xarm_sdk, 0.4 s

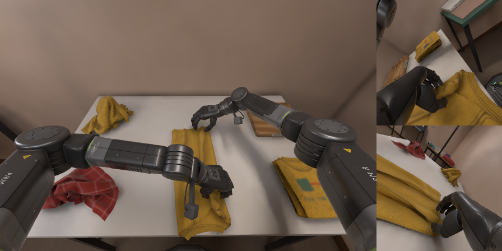R 610 -60 811, 2 24 -97, 8 97 24, 33, tips 15 23 124, 21 71 125, 4 70 125, -13 71 121, -27 73 109. L 309 -87 822, 1 -2 -100, -11 99 -2, 36, tips 15 -21 124, 21 -72 125, 4 -72 125, -13 -72 122, -27 -75 109. Base. Head 0 42. Camera 112 0 1348, 69 0 -72, 0 -100 0
right.set_servo_cartesian([610.0, -59.9, 810.6, 166.1, 0.0, 175.5])
right.set_gripper_position(290)
right.move_thumb(15.2, 22.8, 124.2)
right.move_index(20.8, 70.7, 125.4)
right.move_middle(4.2, 70.4, 125.4)
right.move_ring(-13.0, 70.6, 121.3)
right.move_little(-27.4, 72.7, 109.4)
left.set_servo_cartesian([309.0, -86.9, 821.8, -178.6, 0.2, -173.6])
left.set_gripper_position(321)
left.move_thumb(14.9, -21.0, 124.2)
left.move_index(21.2, -72.2, 125.3)
left.move_middle(3.9, -72.3, 125.5)
left.move_ring(-12.6, -72.3, 121.6)
left.move_little(-27.4, -74.5, 109.5)
base.move(0.0, 0.0, 0.0)
head.move(0.0, 41.9)

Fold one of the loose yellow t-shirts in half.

right.set_servo_cartesian([610.1, -59.0, 811.3, 165.0, -0.2, 175.5])
right.set_gripper_position(285)
right.move_thumb(15.3, 22.9, 124.2)
right.move_index(20.8, 70.6, 125.4)
right.move_middle(4.4, 70.8, 125.5)
right.move_ring(-12.8, 69.9, 121.9)
right.move_little(-28.1, 72.8, 109.1)
left.set_servo_cartesian([308.4, -89.0, 824.7, -180.0, 0.1, -174.3])
left.set_gripper_position(315)
left.move_thumb(14.8, -21.1, 124.3)
left.move_middle(3.8, -71.8, 125.3)
left.move_ring(-12.3, -72.0, 121.5)
left.move_little(-27.3, -74.7, 109.5)
base.move(-0.2, 0.0, 0.0)
head.move(-0.2, 41.9)
